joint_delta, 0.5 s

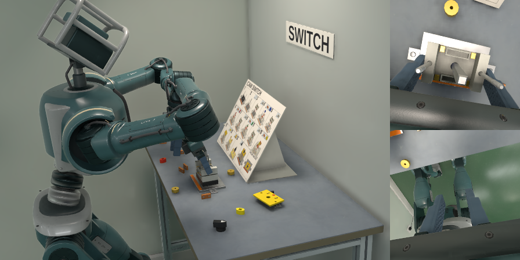R joints 111 41 -89 128 -58 92 -92, 276 -120 1023, -17 -1 -99, 0 -100 1, 33. L joints 98 26 -110 120 67 -75 -80, 410 63 868, 35 0 -94, 1 -100 0, 88. Torso joints 347. Base. Camera 29 -1456 1586, 21 91 -35, 97 -25 -7

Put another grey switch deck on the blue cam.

L495498496497494501502510 B500500500
